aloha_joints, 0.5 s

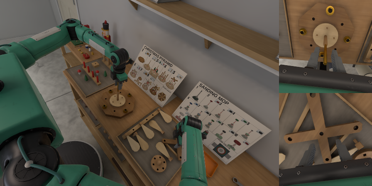R joints 84 61 -96 91 -93 79 -105, 609 -427 56, 1 0 -100, -70 -71 -1, 52. L joints 95 23 -90 105 96 -91 78, 517 21 185, -1 0 -100, -8 -100 0, 30. Torso joints 617. Base. Camera 181 -432 773, 52 42 -74, 74 -65 14
[1.659, 0.396, -1.574, 1.830, 1.667, -1.584, 1.355, 0.28, 1.474, 1.072, -1.667, 1.589, -1.626, 1.378, -1.835, 0.47, 0.617, 0.000, 0.000, 0.000]

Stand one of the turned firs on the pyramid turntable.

[1.743, 0.423, -1.515, 1.828, 1.743, -1.652, 1.306, 0.46, 1.474, 1.071, -1.667, 1.590, -1.626, 1.379, -1.834, 0.47, 0.617, 0.000, 0.000, 0.000]
